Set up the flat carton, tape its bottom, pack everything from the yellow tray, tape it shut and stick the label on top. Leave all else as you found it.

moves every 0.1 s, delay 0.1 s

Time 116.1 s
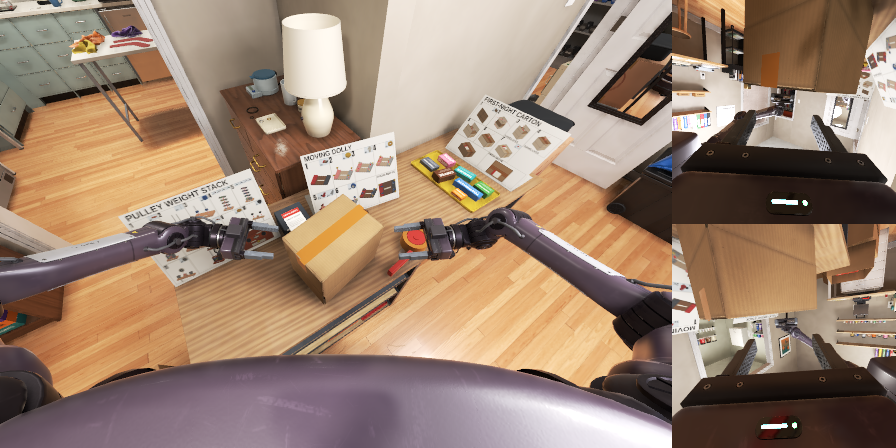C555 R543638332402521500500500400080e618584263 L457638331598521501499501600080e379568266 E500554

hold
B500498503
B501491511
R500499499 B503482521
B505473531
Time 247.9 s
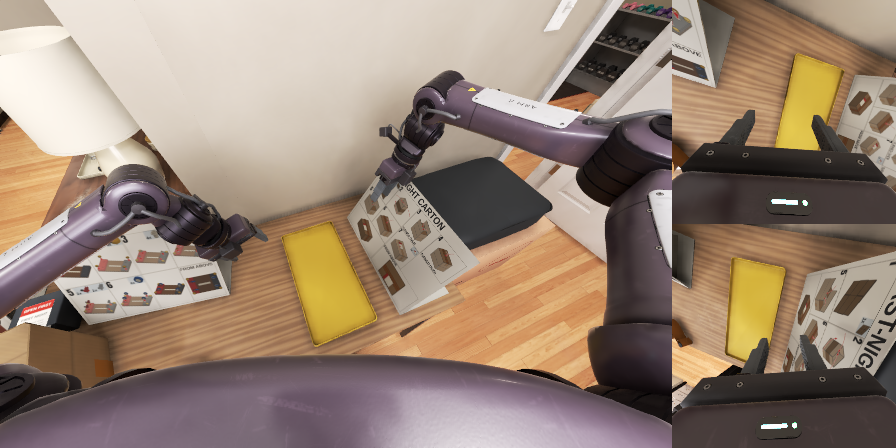C555 R531622361470595496572526564045e591543301 L447629324515594530582471550082e378573260 E500554

L526493516498492499500e516487541
L525493514498494501500e518479541
L522494512497496504500e521471542
L518494511496497506500e524467540
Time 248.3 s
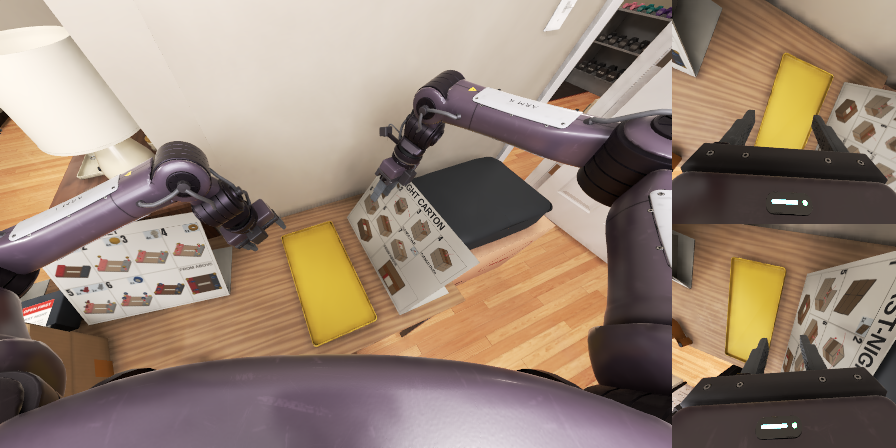C555 R531622361470595496572526564045e592543301 L458627331511596527577475558082e386564278 E500554

L517495510496497506500e527466536
L517494510496497506500e529469532
Re497501502 L520493510495497509500e542463535
L523492512493496514500e561452539
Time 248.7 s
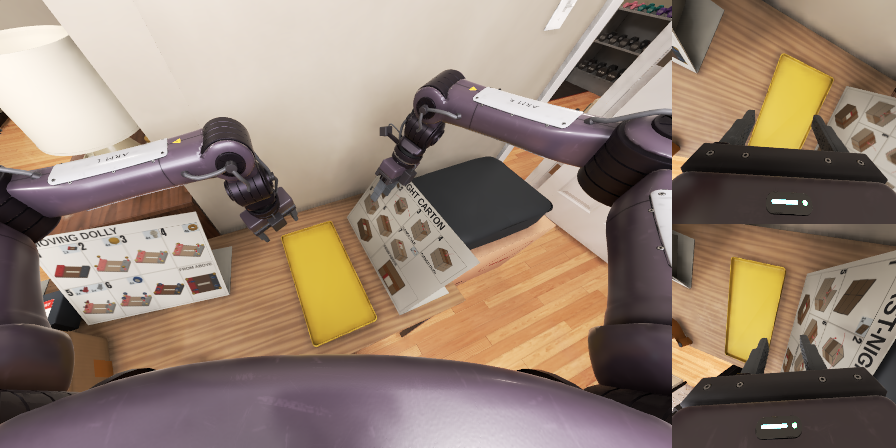C555 R531621361470595496572526564045e592543301 L465625336499598520576488563082e400548294 E500554

L518492512495496513500e557457528
L508495506498498507500
L501498499
hold
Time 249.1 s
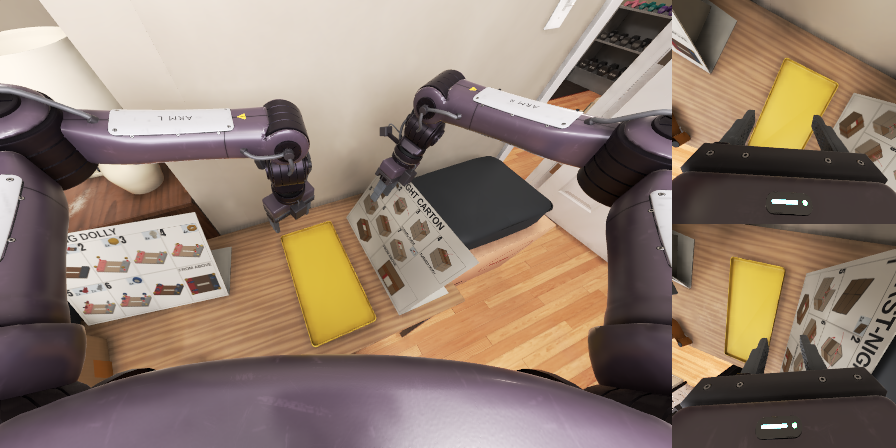C555 R531622361469595496572526564045e591543300 L469623339486598515575501567082e413537301 E500554

hold
hold
hold
L501500499
